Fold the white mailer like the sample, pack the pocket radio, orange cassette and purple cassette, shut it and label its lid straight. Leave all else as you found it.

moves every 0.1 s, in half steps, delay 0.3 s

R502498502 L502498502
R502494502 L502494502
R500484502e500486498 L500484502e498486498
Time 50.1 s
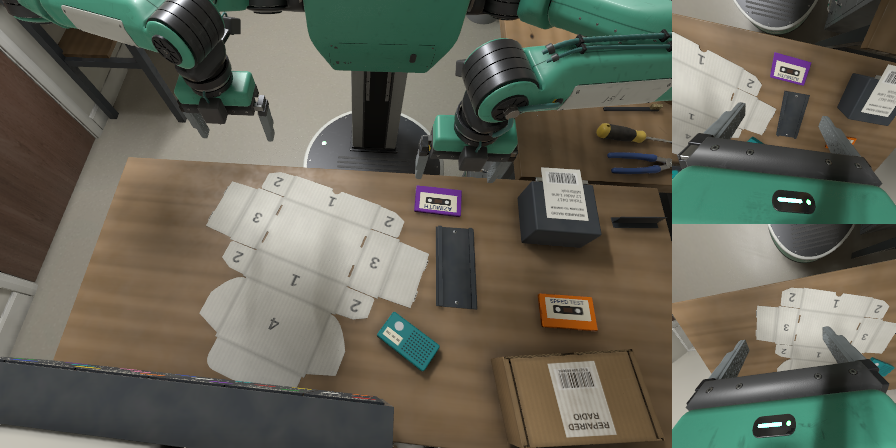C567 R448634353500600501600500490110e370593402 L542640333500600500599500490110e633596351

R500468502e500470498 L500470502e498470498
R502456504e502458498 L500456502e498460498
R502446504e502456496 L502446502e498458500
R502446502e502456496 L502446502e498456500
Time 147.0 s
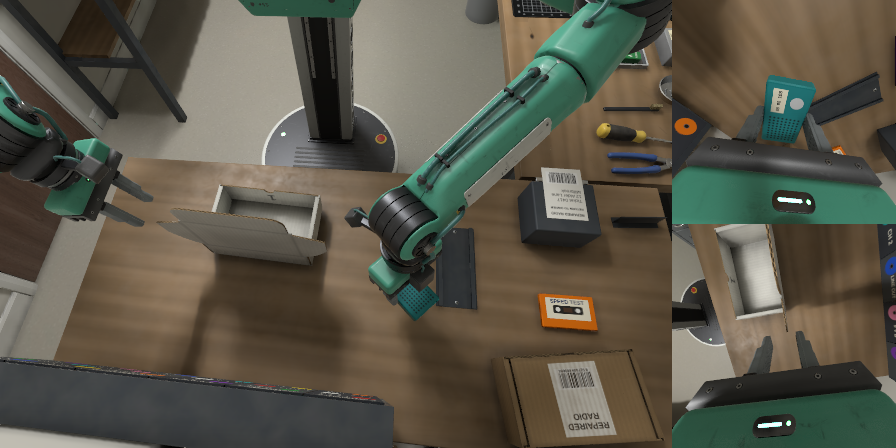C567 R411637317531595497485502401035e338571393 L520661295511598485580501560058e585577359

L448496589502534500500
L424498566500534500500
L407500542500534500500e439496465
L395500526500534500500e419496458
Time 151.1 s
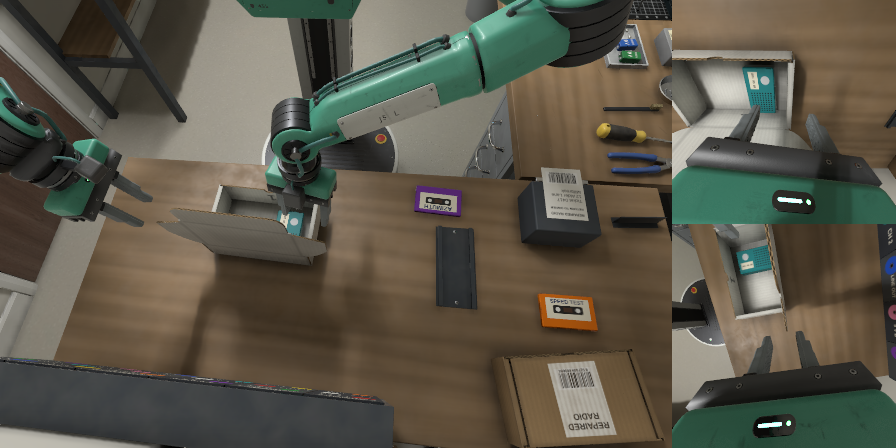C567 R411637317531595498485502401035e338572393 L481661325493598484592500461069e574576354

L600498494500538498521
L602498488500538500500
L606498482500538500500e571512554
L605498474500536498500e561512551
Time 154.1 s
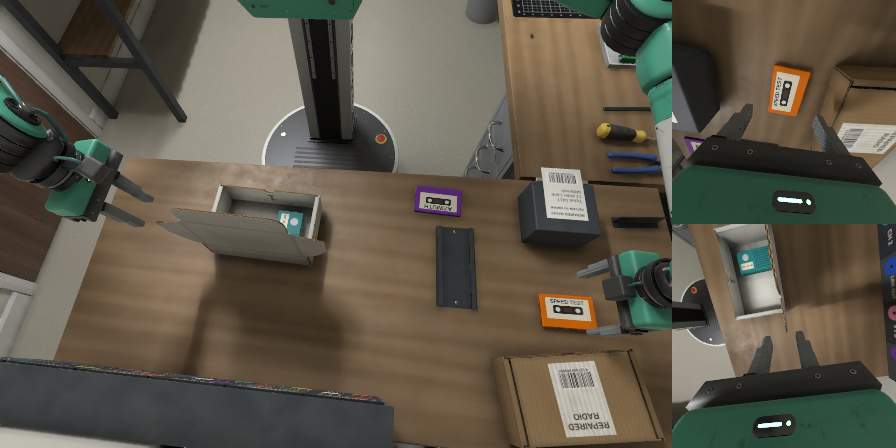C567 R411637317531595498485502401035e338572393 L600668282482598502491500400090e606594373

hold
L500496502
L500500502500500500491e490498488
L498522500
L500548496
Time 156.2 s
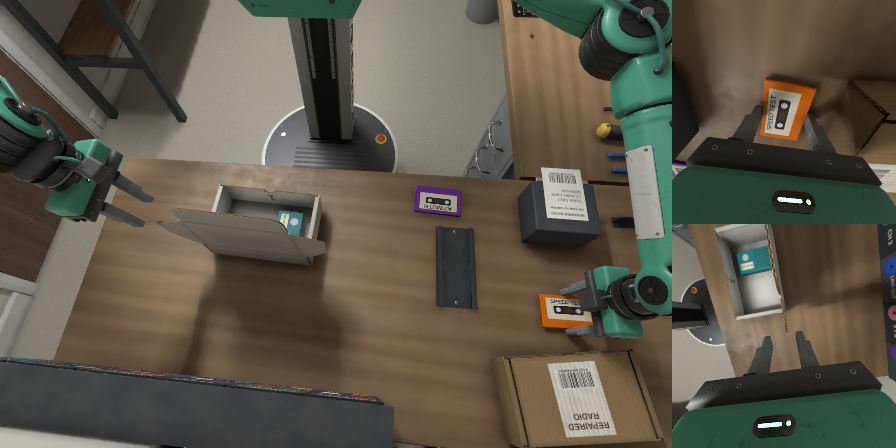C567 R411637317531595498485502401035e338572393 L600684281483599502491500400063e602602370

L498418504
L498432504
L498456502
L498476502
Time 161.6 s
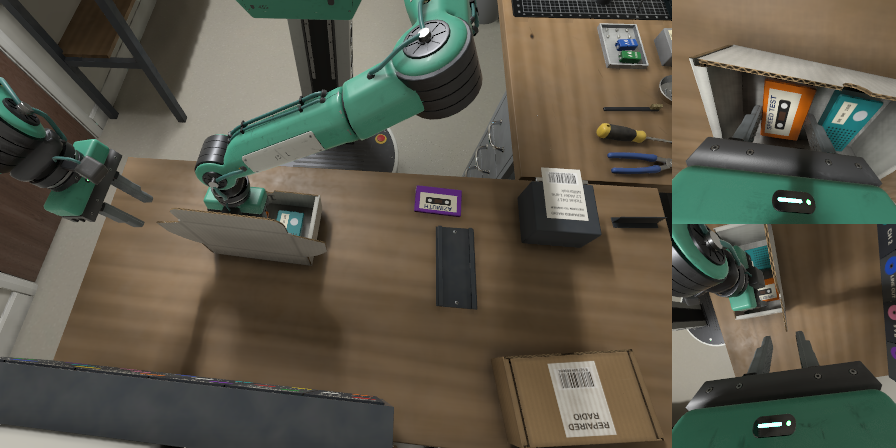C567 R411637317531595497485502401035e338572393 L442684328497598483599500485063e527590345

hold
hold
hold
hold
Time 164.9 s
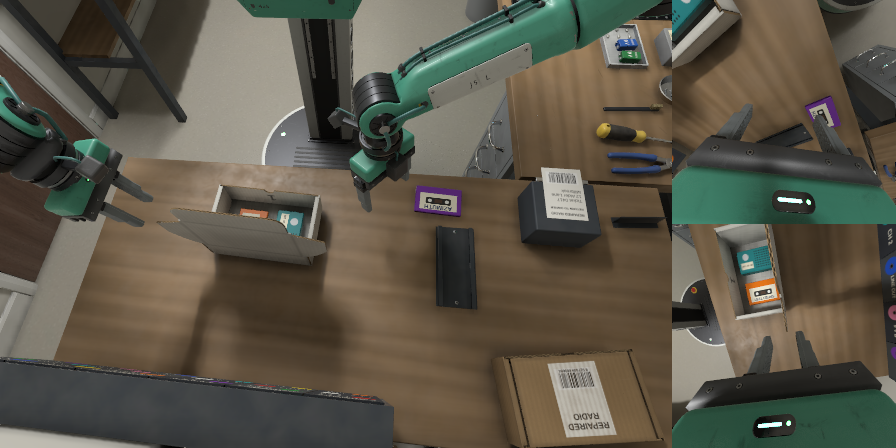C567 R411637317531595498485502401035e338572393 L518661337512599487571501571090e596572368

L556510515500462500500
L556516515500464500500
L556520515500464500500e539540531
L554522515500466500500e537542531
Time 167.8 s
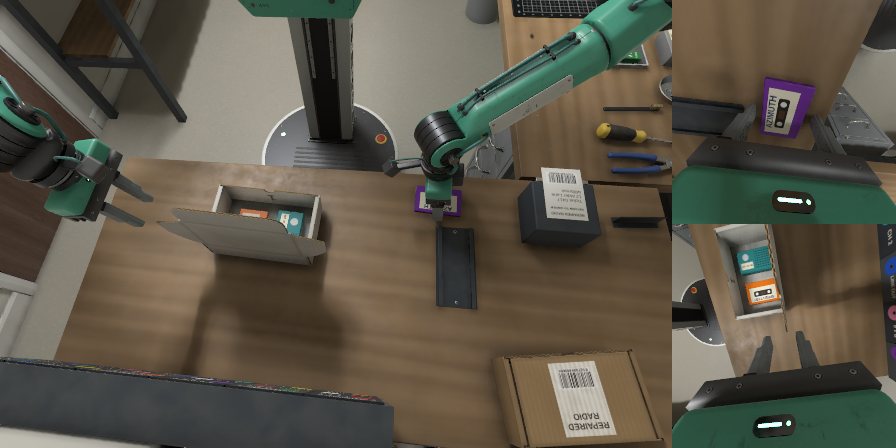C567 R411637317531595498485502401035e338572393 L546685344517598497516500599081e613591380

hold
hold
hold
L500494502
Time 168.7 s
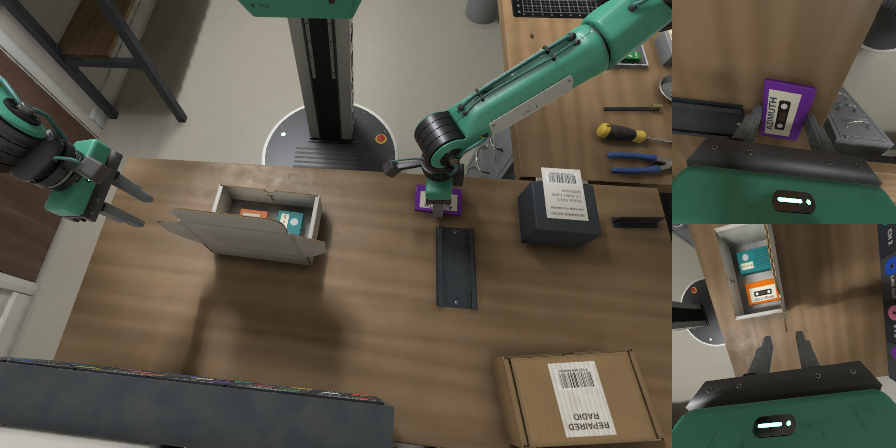C567 R411637317531595498485502401035e338572393 L545682344517598497516500599063e614589382

L500436502500500500500e504476510
L500460502
L500478500
hold
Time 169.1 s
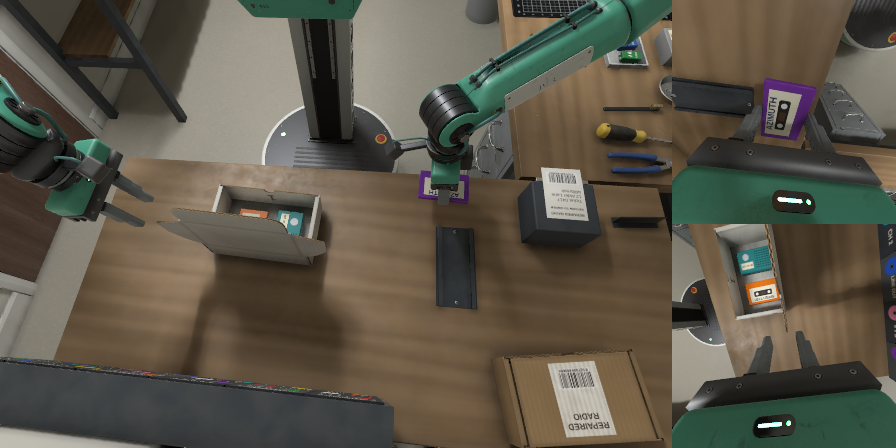C567 R411637317531595498485502401035e338572393 L546666344517598497516500599063e616583385

L498496502
hold
hold
L482498496500512500500
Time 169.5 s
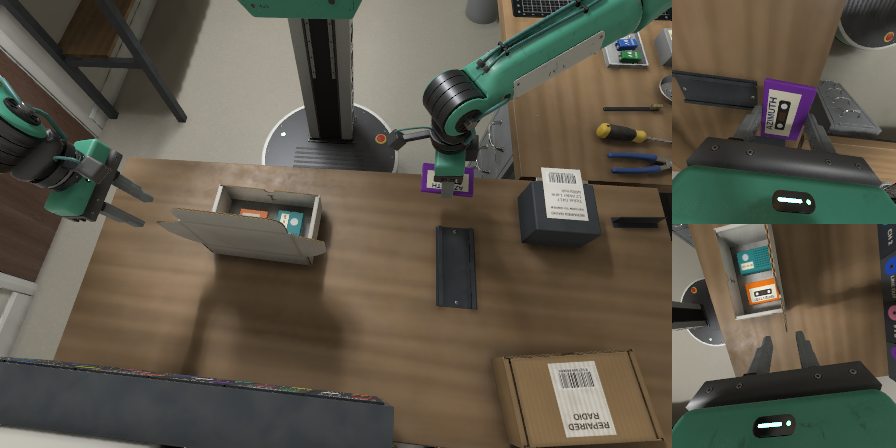C567 R411637317531595498485502401035e338572393 L546662343517598497516500599063e616582386

L464498493500526500500
L450496489500534500500
L444496489500536500500
L442496489500538500500
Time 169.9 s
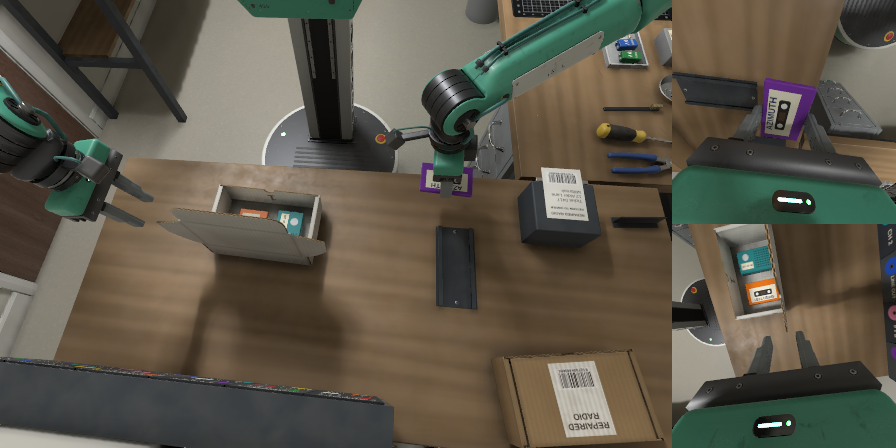C567 R411637317531595497485502401035e338572393 L543661343517598496522500598063e614581383

L442496489500538500500e459488459
L442496489500536502500e457488461
L440496489500538502500e453490461
L436496490500538500500
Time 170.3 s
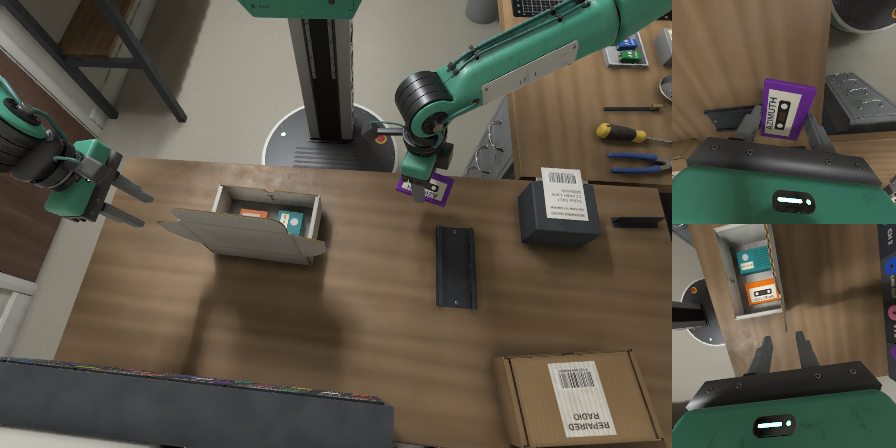C567 R411637317531595498485502401035e338572393 L531661340516598492548499588063e606580374

L432496490498538500500
L428496490498538500500
L422496490500538500500
L412498490500538500500e427498456
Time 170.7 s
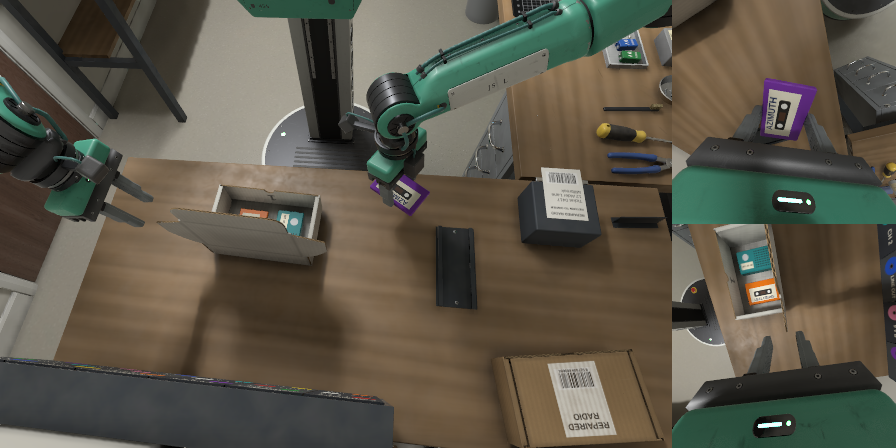C567 R411637317531595498485502401035e338572393 L518661337513599489570499571063e595578366

L404500492500536502500e417500456
L396500492500536502500e411500458
L392500495500536500500e407504460
L390500495498536500500e403508464
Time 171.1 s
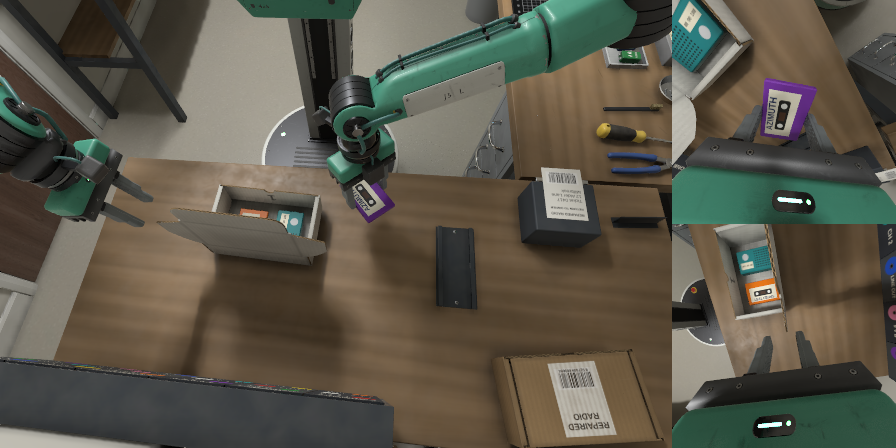C567 R411637317531595498485502401035e338572393 L500661335509599485587499549063e581578357

L392500495498536502500e403512470
L392500495500536502500e407512476
L392500495500536502500e406510482
L392500495500536500500
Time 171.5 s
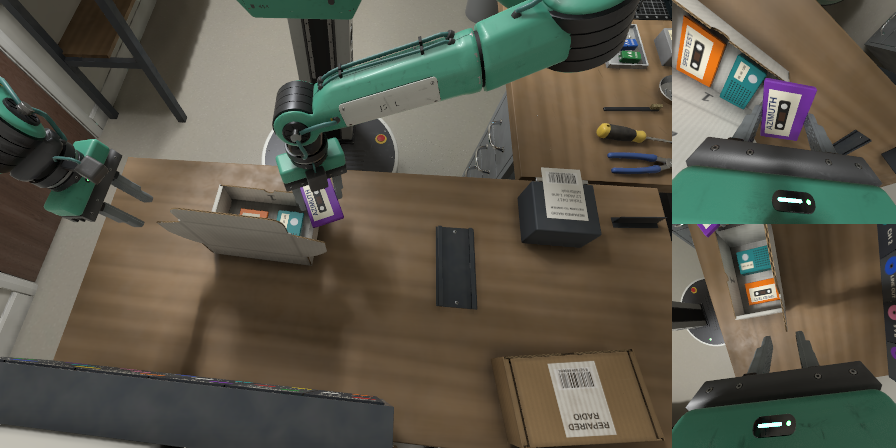C567 R411637317531595498485502401035e338572393 L477661333505599483597499524063e560579349

L396504494498534500500
L416530494498528502500
L440560491500520502500
L470576489500510502500e460550497
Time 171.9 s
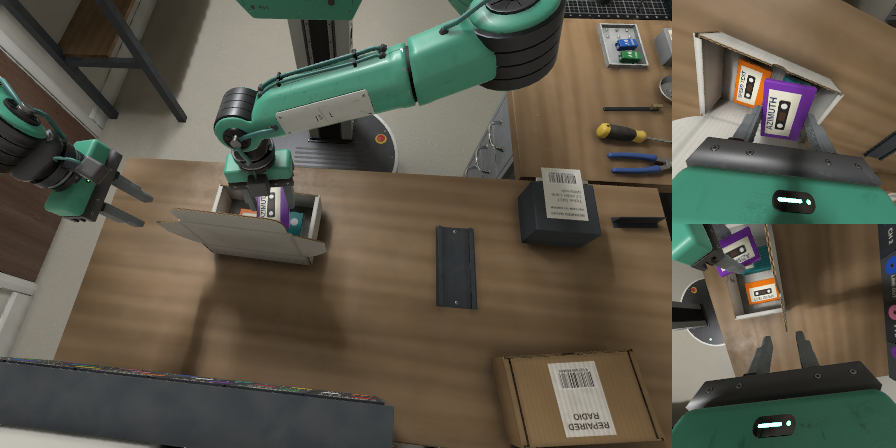C567 R411637317531595498485502401035e338572393 L453662331500599483600499497063e540581346

L492578488
L504560490498500500500
L504540496
L502518500
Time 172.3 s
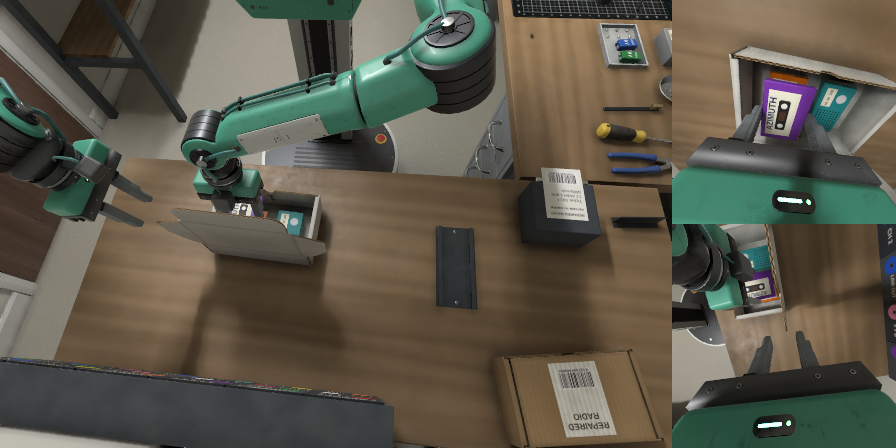C567 R411637317531595498485502401035e338572393 L441674329498599484599500485063e531591345

L502504502500500500512
hold
L504500500
hold
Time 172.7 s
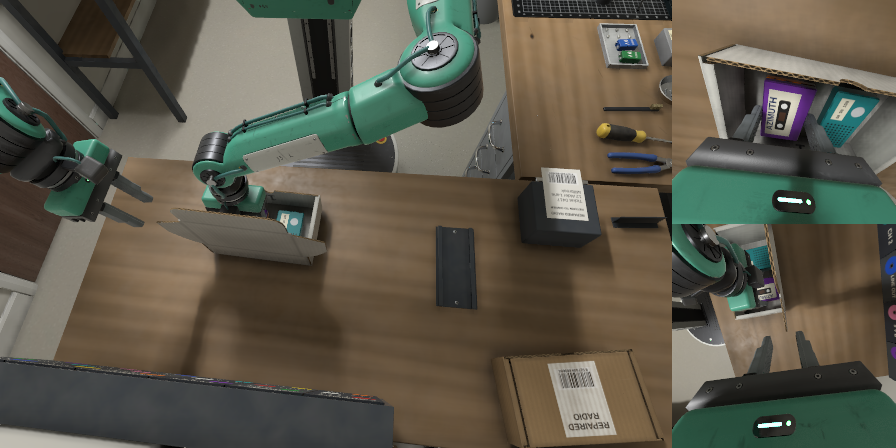C567 R411637317531595497485502401035e338572393 L441682328498599483599500485064e530595345

hold
hold
hold
hold
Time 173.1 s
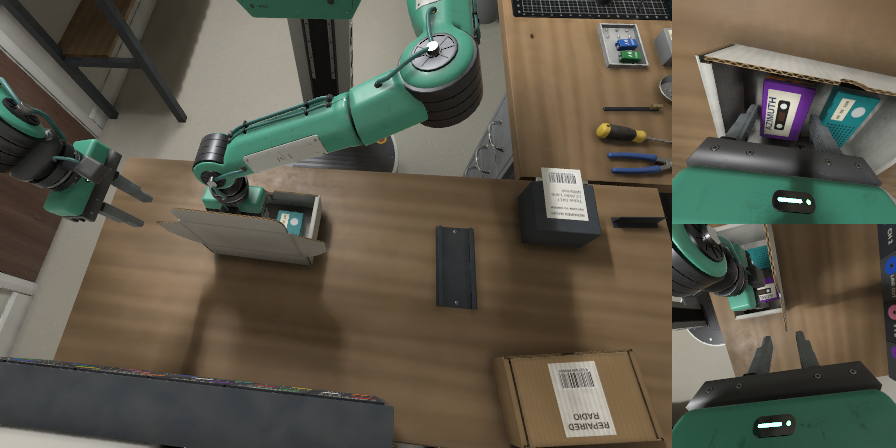C567 R411637317531595498485502401035e338572393 L442682328498599483599500485075e530595345

L504498502
hold
L504498502
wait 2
L502460504
L504424508e510458500
L508400510498506502500e522442501
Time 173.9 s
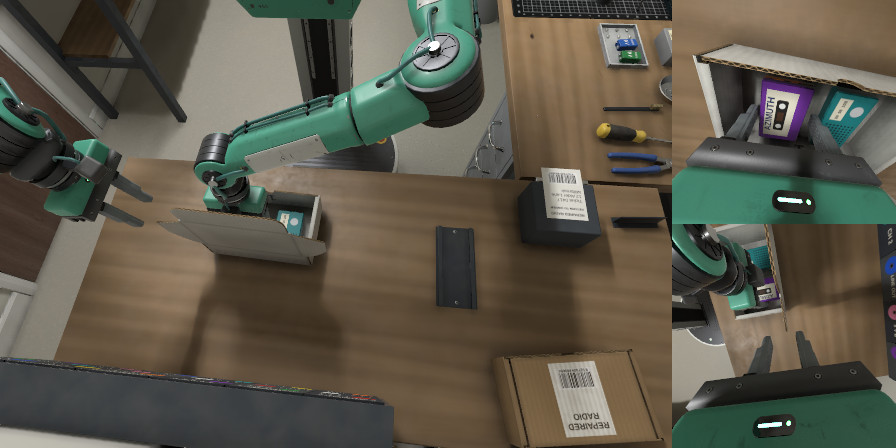C567 R411637317531595498485502401035e338572393 L442682328498599483599500485075e530595345

L514398512496514504500e530442503
L526412509494524504500e546452505
L534430507494532504485e558460507
L538446509492538506500
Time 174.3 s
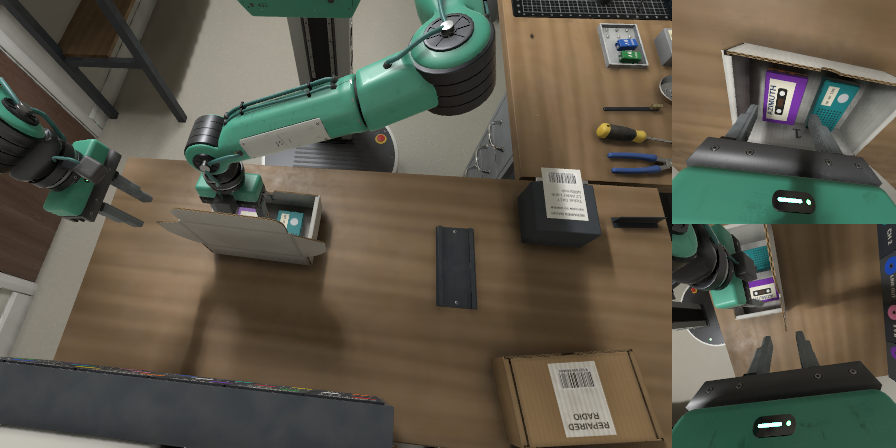C567 R411637317531595498485502401035e338572393 L443667329496598482598500482075e535583345

L536452509492538506500
L536454509492538506500
L534454507492538506500
L528456507492538506500
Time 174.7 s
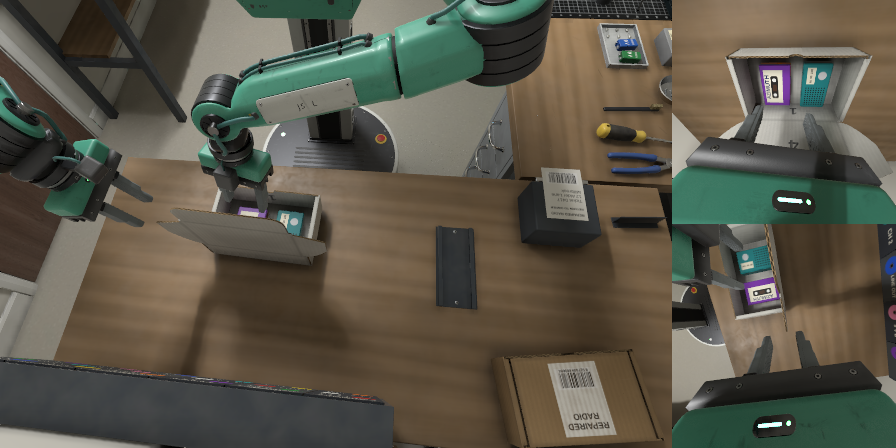C567 R411637317531595498485502401035e338572393 L450652331487597479591503458060e549576347

L520456506492538506500
L512458504492536506500
L504458502492536506500e528494509
L496460502492538504500e520492508
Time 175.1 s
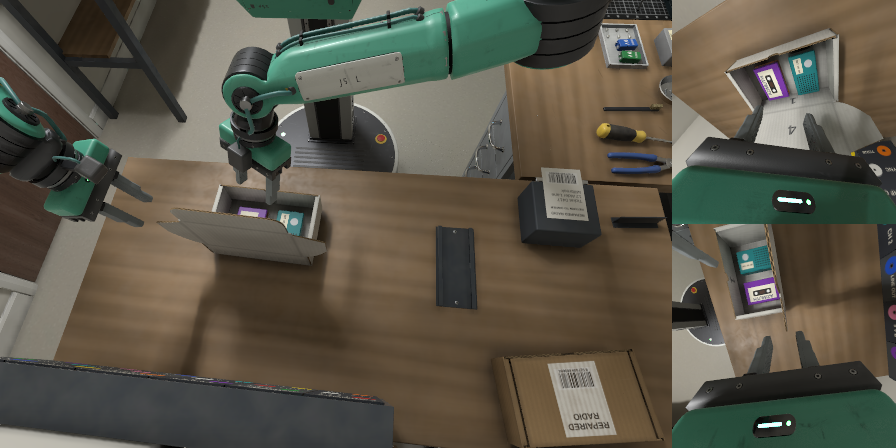C567 R411637317531595498485502401035e338572393 L456643332477595478575503434060e562574350

L488460500494538506500
L480460498494538506500
L476462497492538506500
L472462499492538506500
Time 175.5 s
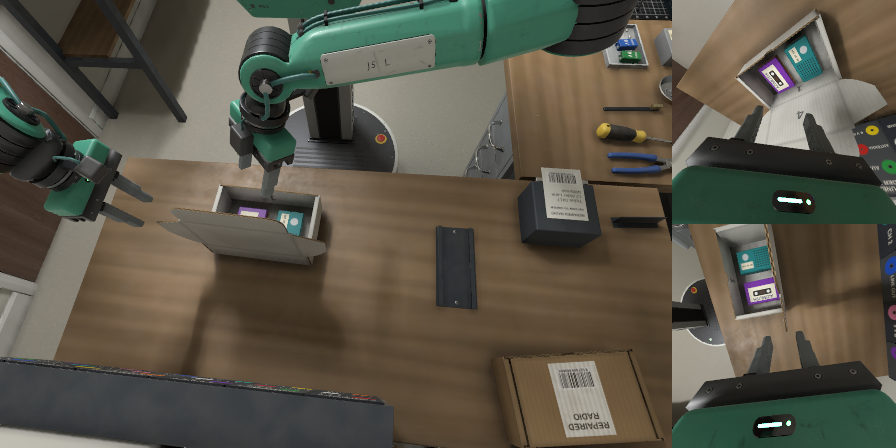C567 R411637317531595498485502401035e338572393 L456634332467592480554501416060e567572352

L468462499494538504500
L468464497494538504500
L466464493492538506500e478506493
L466464485492538506500
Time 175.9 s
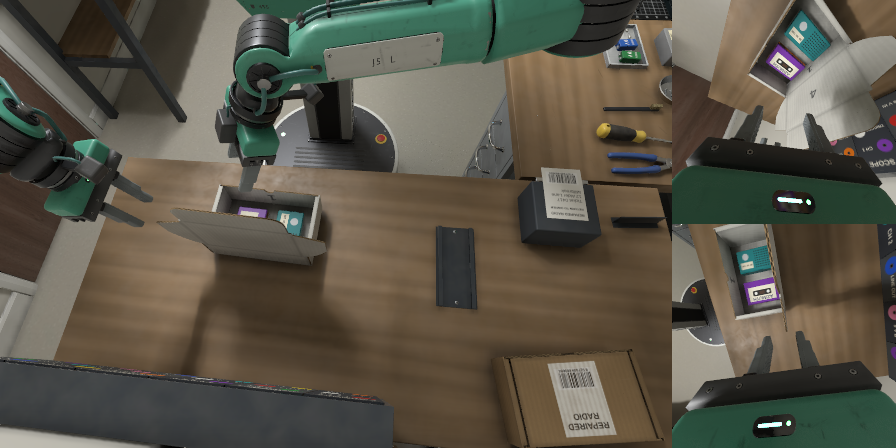C567 R411637317531595498485502401035e338572393 L450626331458590487528499404060e565574351

L465464473492536506500
L467470447494532506500
L470480421496526504500
L476492403498514502500e438520485
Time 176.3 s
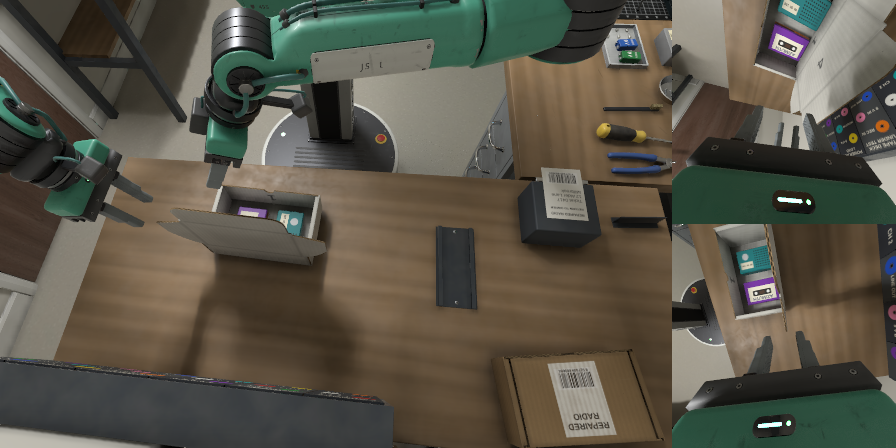C567 R411637317531595497485502401035e338572393 L443619328452588495500494400060e559575349

L482502402e440514489
L490504420498500500500e452514493
L495502444e460512495
L497500468e472508497
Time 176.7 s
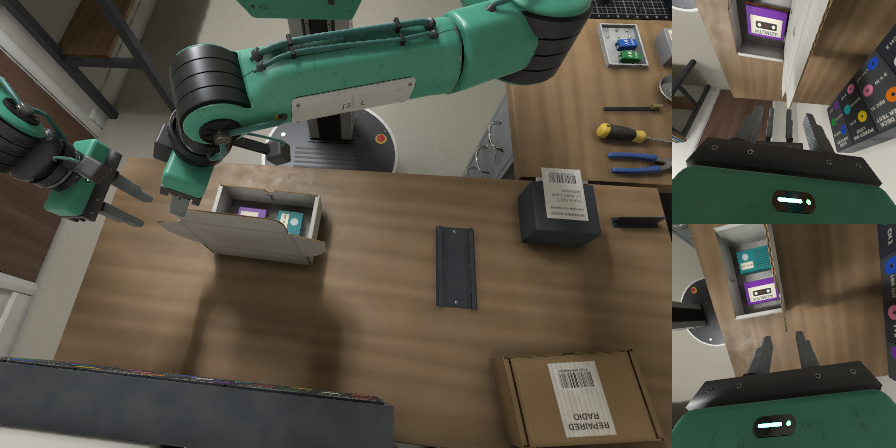C567 R411637317531595498485502401035e338572393 L436615310450586501485492401060e548579347

L500500484e482502498
Le494504500
L504498500
hold
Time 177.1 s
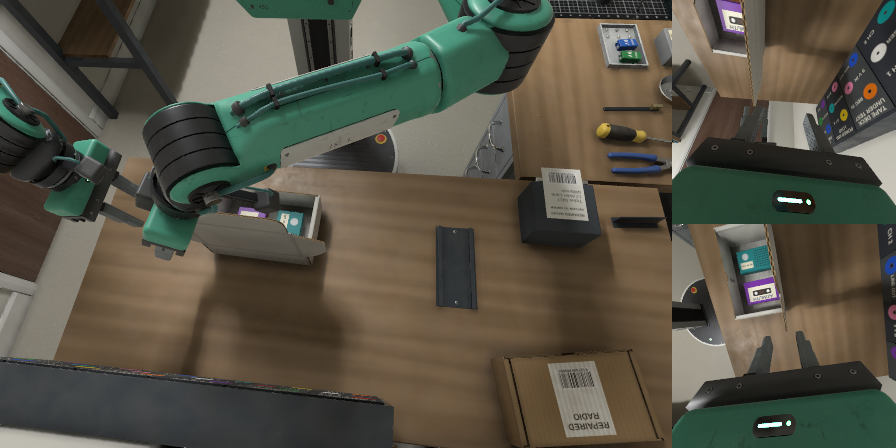C567 R411637317531595498485502401035e338572393 L434616299450586501485492401060e542580346

hold
R514534498 L502512504
R524568491502502500500 L502526506
R524566491 L504536504
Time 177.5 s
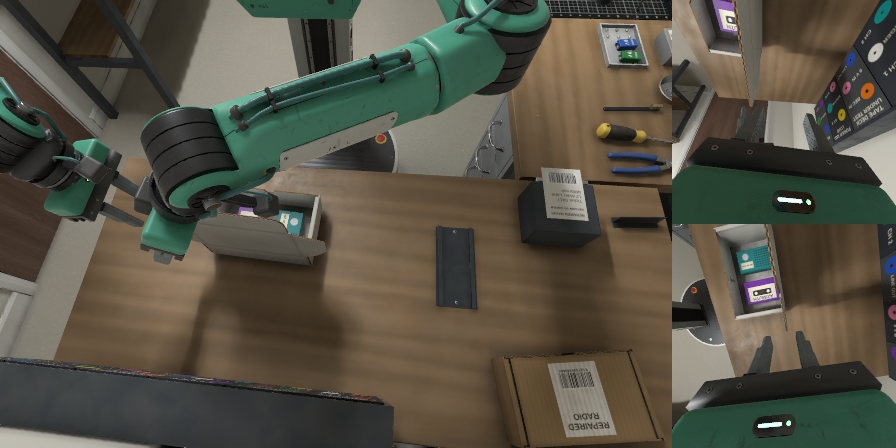C567 R411637317531595498485502401035e338572393 L434616299450586500485492401060e542581346

R516540496500500500500 L504534504498500502500
R508516504 L502528508
R504500506498500500465 L502518510
L502510514e502504500
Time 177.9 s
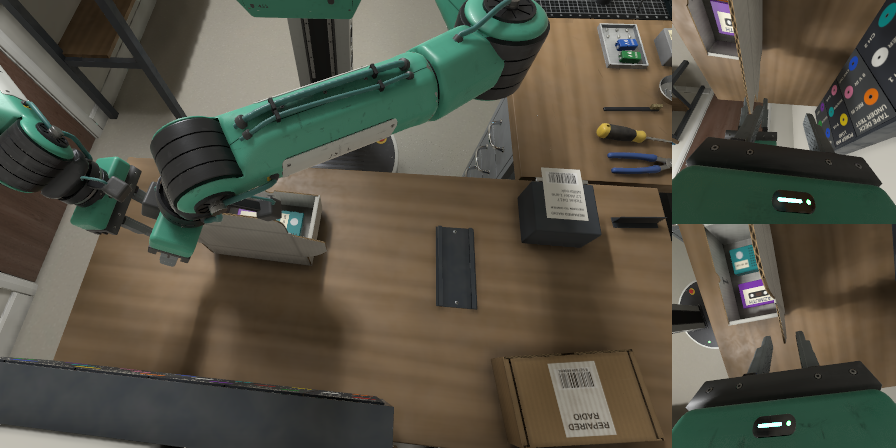C567 R415649315531595499484504401035e341577389 L435622299450586500485492401060e544585346

L505502522e510498502
L507488534494500500500e520488504
L509482542488500502500e532486505
L509492546486500502500e532488505
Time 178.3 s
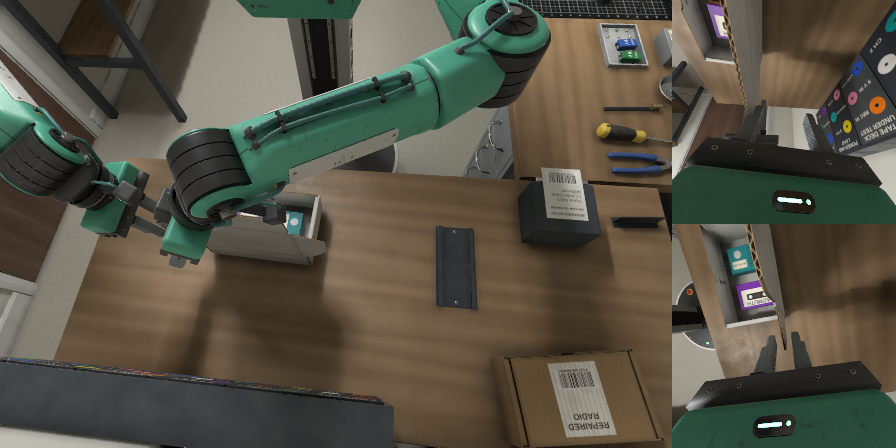C567 R415650316531595498485503401003e341577389 L435626301449586500485491402060e546585346

R500500500 L509506546488500502500
L509520540488502502500
L509532532488502500500
L509542522488502500500
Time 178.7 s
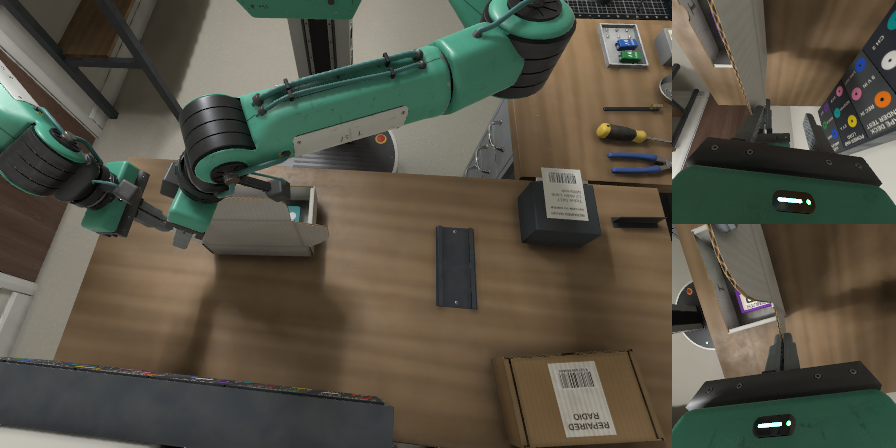C567 R415650316531595497485502401002e341578389 L436625309448585492486482403059e553582347

L506546512488502500500
L506544504488502498500
L504538498488500498500e502508500
L502532494488500500500
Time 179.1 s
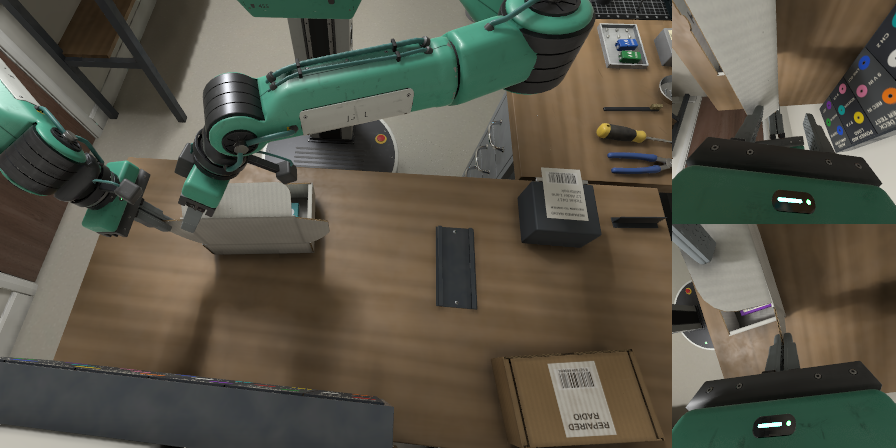C567 R415650316531595498485502401002e341578389 L436631315446583484486473405060e557584348

L502520492490500500500
L502486498502500498500
L506450502514500496500
L524430497520500494500
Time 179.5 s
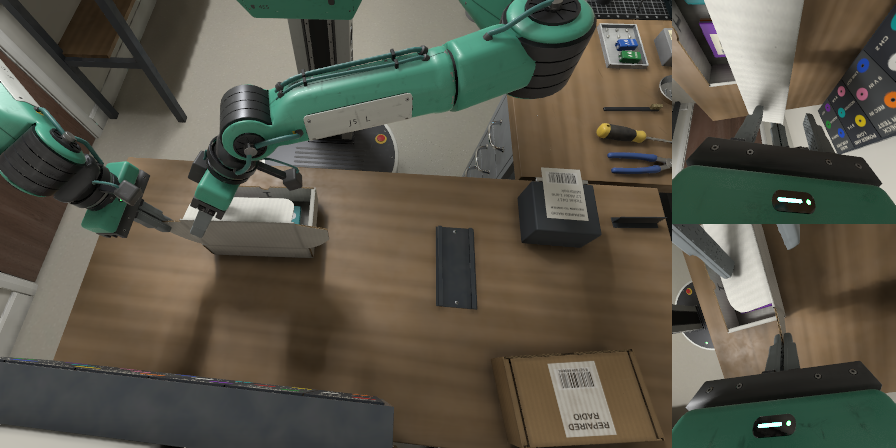C567 R415650316531595498485502401002e341578389 L437637314445580477487465407060e558586348

L548436491520500492500
L578460486520500490500e532482509
L598490488520500488485
L606504488518498488500
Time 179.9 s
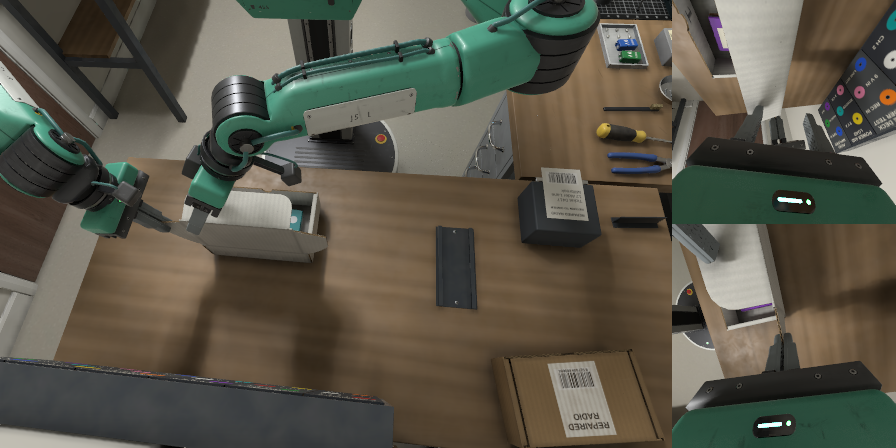C567 R415650316531595498485503401002e341578389 L440627314448584486486475404060e559581348

L606508488518498488500
L606506488518498488500e548506517
L604512488518500488500e544506517
L594526486512500492500e540516515
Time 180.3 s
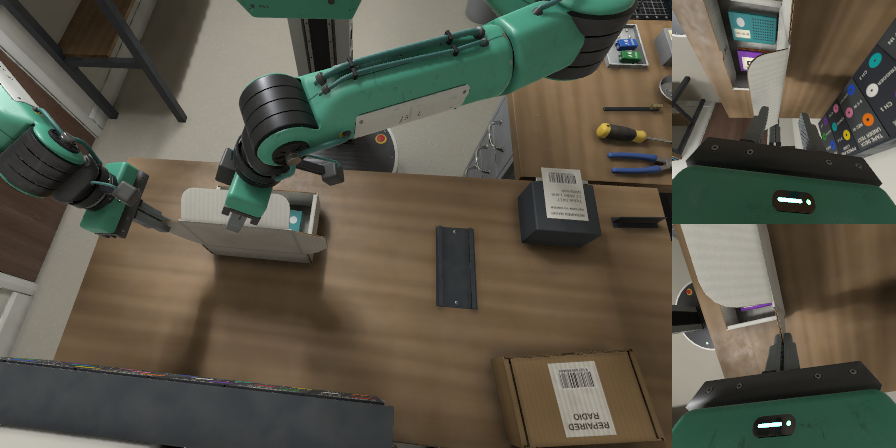C567 R415650316531595498485503401002e341578389 L460625310456590497485489402045e571581352

L584542484508500494490e538522515
L562544489
L538534493
L518520496
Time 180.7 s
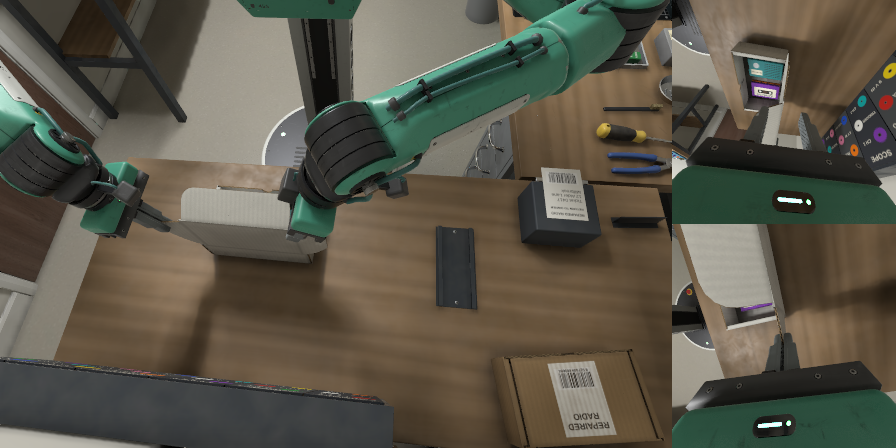C567 R415650316531595498484503401002e341578389 L481629307462592507485501401045e581584356

L508510498
hold
hold
hold
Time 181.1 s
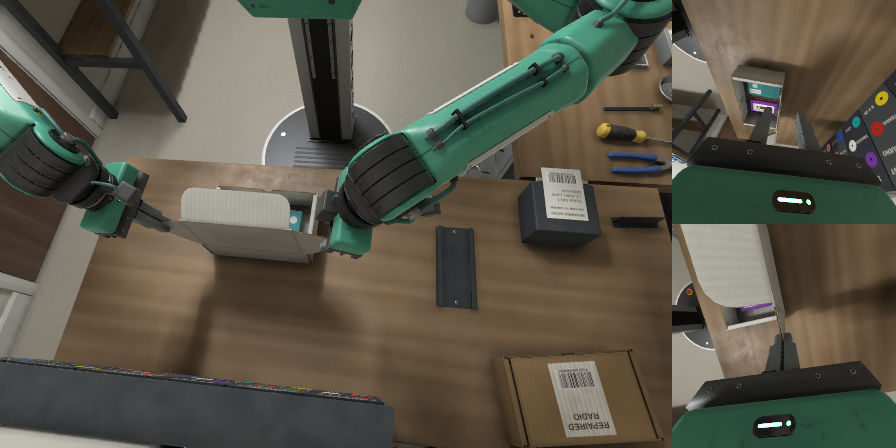C567 R415650316531595498484503401002e341578389 L488636305463593508485502401035e584587357

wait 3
L500498502
hold
hold
L484534512498496500500
L472568521498492500500
L474566519e490526494
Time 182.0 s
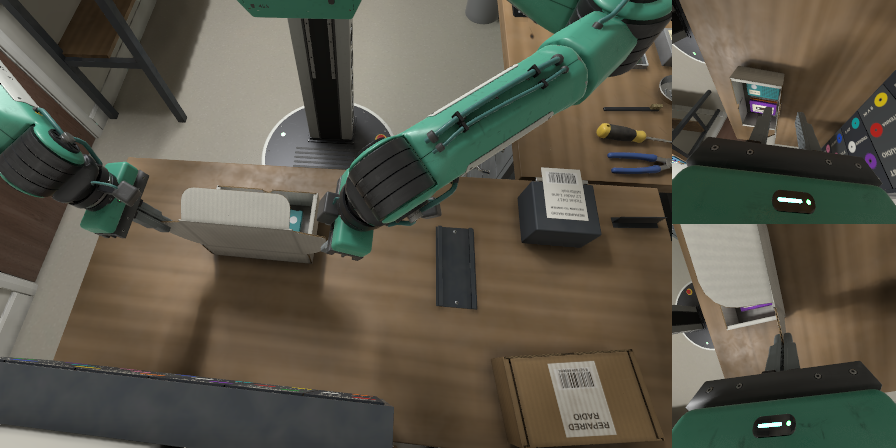C567 R415650316531595498485503401002e341578389 L488636305463593508485502401035e584587357

Re506500494 L484538508498498500500
L492516504
hold
hold
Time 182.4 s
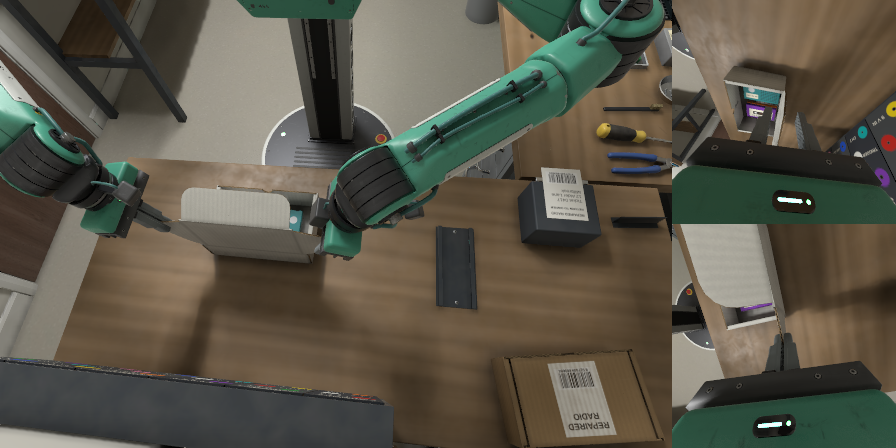C567 R415650316531595498485503401002e341578389 L484648308463593506489501401035e582591356

L502498502500500500465
hold
hold
hold
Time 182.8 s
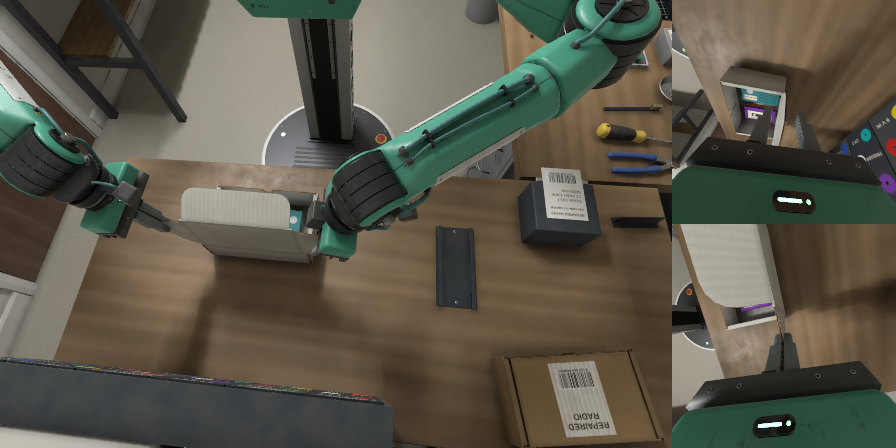C567 R415650316531595498485503401002e341577389 L483649308463593505489501401032e582591356

R502498504500502500500 L500498502500498500500
R504498510498514500500 L502498508498484500500
R508498514494528500500 L506498514496470500500
R512500518494534500500 L508498518496464502500
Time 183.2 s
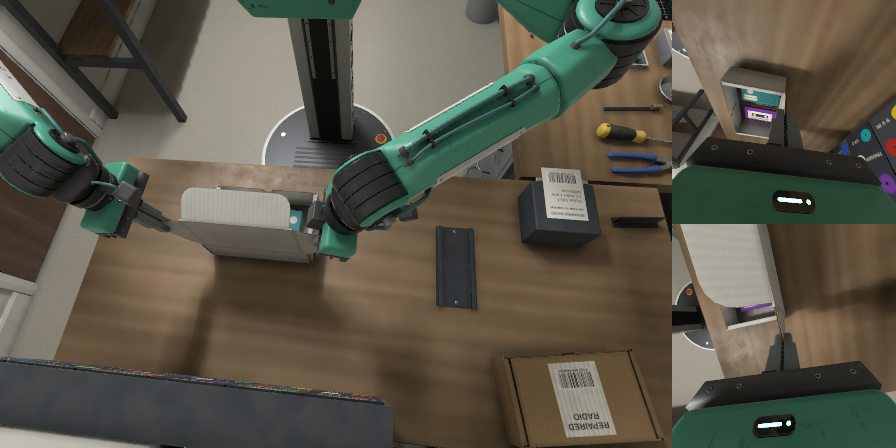C567 R415650316531595498484503401002e341577389 L483649308463593505489501401002e582591356

R512500518496536500500 L508500516498464502500
R512500514498536500500 L504500514498464502500
R512500514498536500500e504480502 L504500514498462502500
R514500514498536500500e508480498 L504500516498462502500
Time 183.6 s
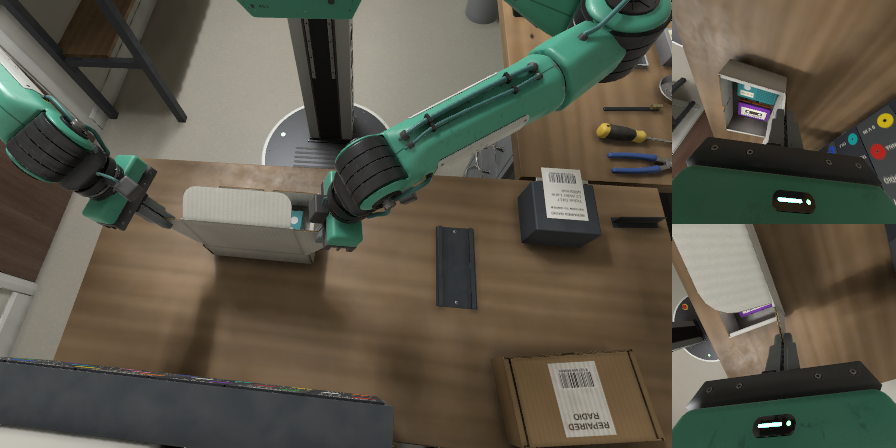C567 R417650318529595488465499406002e339574392 L484649311463593495510499400002e587589359

R516500514498536500500e510480496 L504500516498462502500
R516500514498536500500e512482494 L502500516498462502500
R516500514498536500500e514482492 L500500516498462502500
R516500512498536498500e514486490 L500500514498464502500
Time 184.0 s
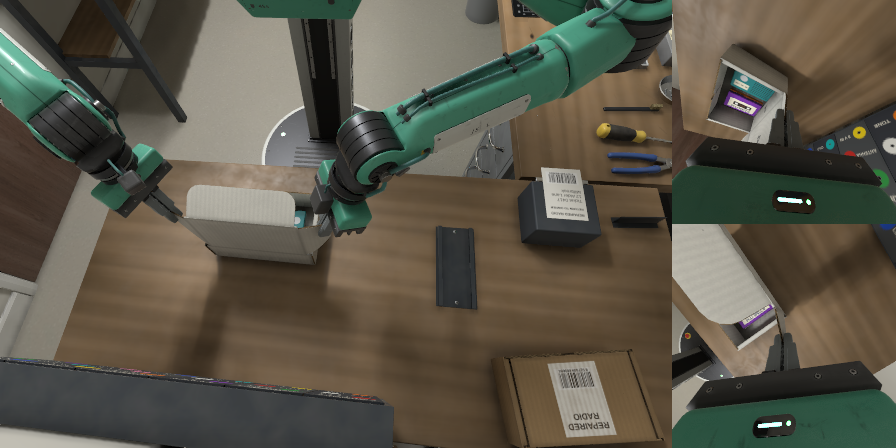C567 R419650321525595479442497419002e339570393 L485649313465592483536497407002e589587360

R518500512498536498500e518486486 L500500514498464502500
R518500512498536498500e522486483 L498500512498462502500
R518500512498536498500 L498500512498462502500
R518500510498536498500 L498500512498464504500
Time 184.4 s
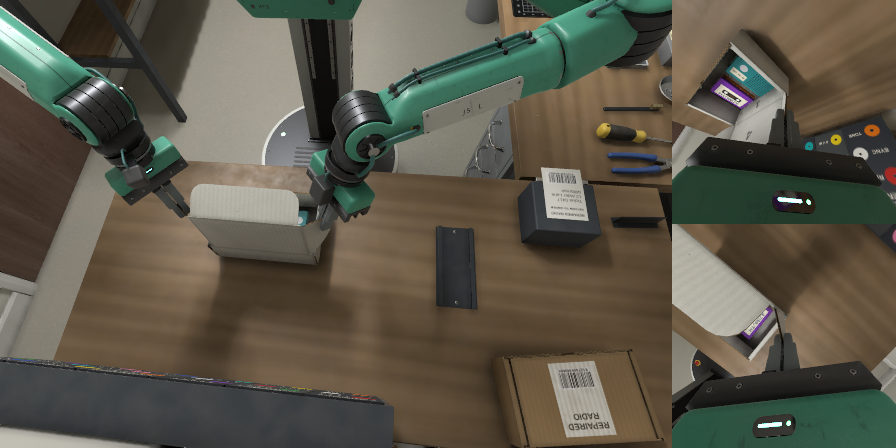C567 R422650323519594471422496437002e342566392 L485649316469591472560496420002e589586361

R518500508498536498500 L496500512498464504500e484498490
R520502508498536498500 L496500510498462504500e480494488
R520502508498534496500 L496500510498462504500
R520500508496536496500 L494500510496462504500
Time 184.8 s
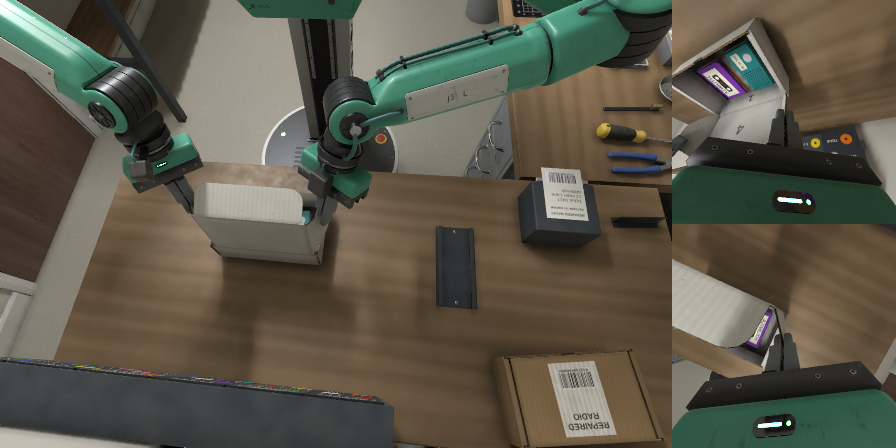C567 R426651325512593465408496460002e346564388 L484650318476590463580496440002e587585359

R518500506496536496500 L494500508498464504500
R520500504498536496500e531496475 L494500508498464504500
R520500504498534496500e535496475 L494500506498462504500
R520500504498534496500e533500475 L494500506498462504500
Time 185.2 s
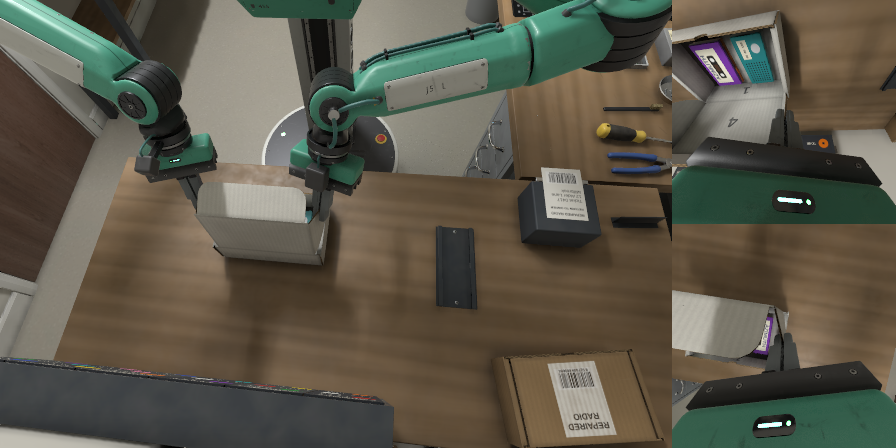C567 R430651326504592460401498486002e351563384 L483650320485589456593498464002e582585356

R518502504494532496500e531504475 L496500506494466504500
R512508510484522498500e522506481 L498506512484480504500
R506514518474508501500e510508490 L502512518474492505500
R503518524470500503500 L503514524468498503500
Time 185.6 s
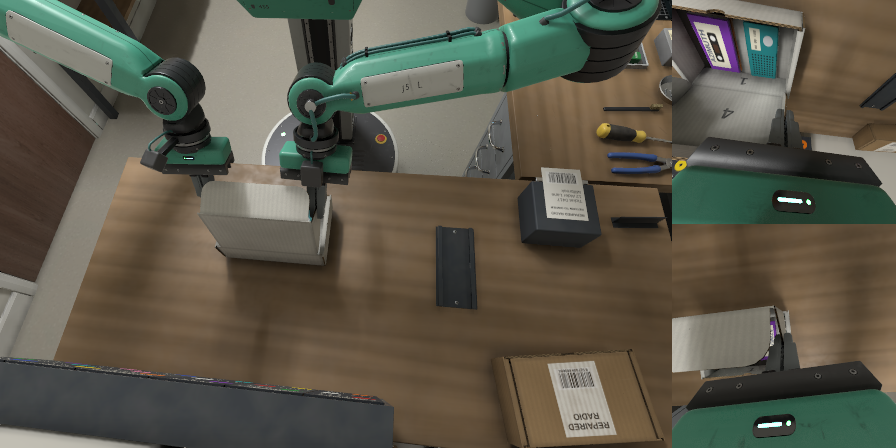C567 R435651326495591459401500511002e358562379 L482650321495588452600500491002e575586353

R501518524468500505500 L503516522468500503500
R500520520468502503500 L502518520468500503500e490522494
R500522518468502503500 L502520518468500503500
R500522516468500503500 L502520518468500503500
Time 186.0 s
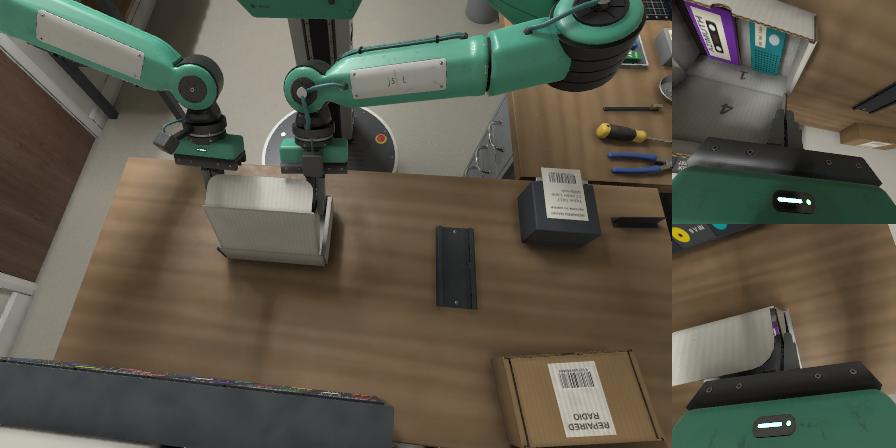C567 R436654330492581442401502517002e361565377 L482653325496577436600502497002e574590352

R500522516468500503500e523542475 L502520518468500503500
R500522514470500503500 L502520514470498503500
R500518512474502503500 L500518512472498503500
R500512508482502502500 L500512508482500502500e484520496
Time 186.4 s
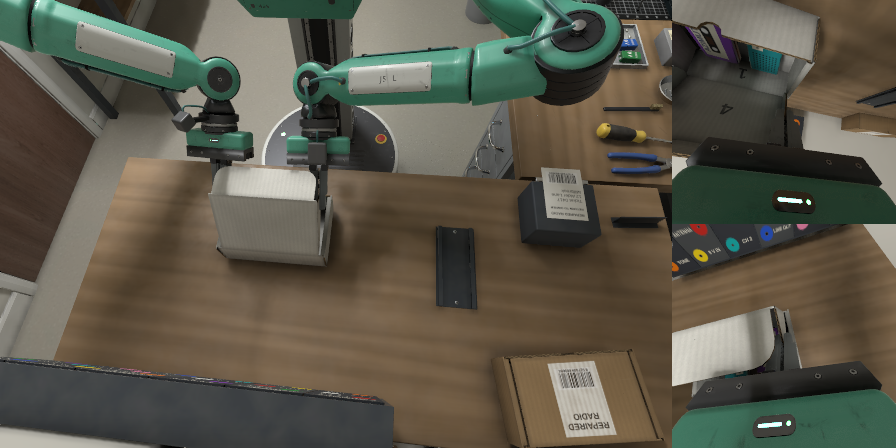C567 R436659333490564424401504516002e364573372 L482657328494559420600504495002e571597351

R500506506492500500500 L500504506490500502500
R500502504498500500500 L502500504
hold
L500498502
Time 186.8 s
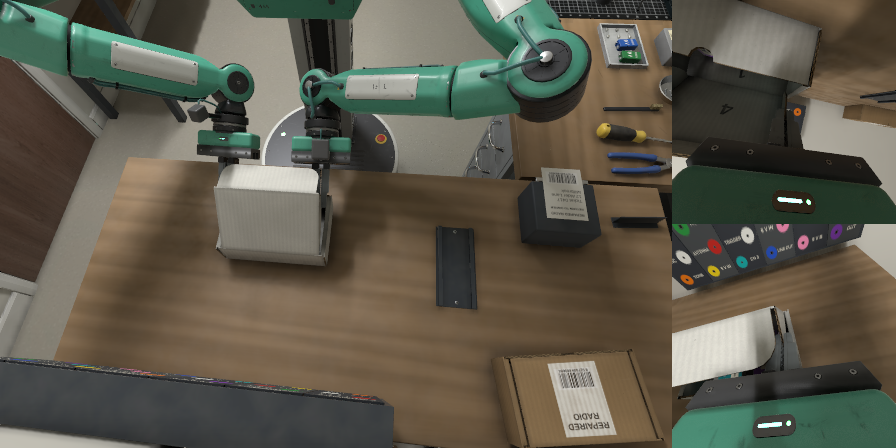C567 R436662335489551414401505516002e368580369 L482661330493545411600505495002e567602350

hold
L500498502500500500514
hold
hold
hold
